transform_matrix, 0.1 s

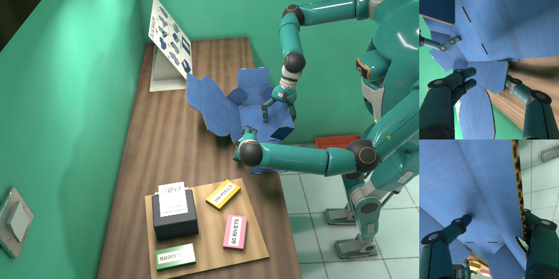R 464 12 11, 26 24 -94, -94 29 -19, 62, tips 0 -40 145, 12 39 146, -12 39 146. L 605 156 50, 4 -82 -57, 50 51 -70, 45, tips 0 32 145, 12 -31 147, -12 -31 147. Base. Camera 694 1060 907, 2 -73 -68, -100 3 -6
right matrix: -0.227 -0.939 0.258 0.464 -0.927 0.289 0.237 0.012 -0.297 -0.185 -0.937 0.011; gripper: 0.062; thumb: 0.000 -0.040 0.145; index: 0.012 0.039 0.146; middle: -0.012 0.039 0.146
left matrix: -0.867 0.497 0.036 0.605 0.259 0.511 -0.820 0.156 -0.426 -0.701 -0.572 0.050; gripper: 0.045; thumb: 0.000 0.032 0.145; index: 0.012 -0.031 0.147; middle: -0.012 -0.031 0.147
base: 0.000 0.000 0.000

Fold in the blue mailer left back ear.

right matrix: -0.236 -0.945 0.228 0.465 -0.927 0.289 0.238 0.011 -0.291 -0.155 -0.944 0.002; gripper: 0.065; thumb: 0.000 -0.042 0.146
left matrix: -0.869 0.494 0.039 0.581 0.255 0.513 -0.820 0.147 -0.425 -0.702 -0.571 0.072; thumb: 0.000 0.031 0.146
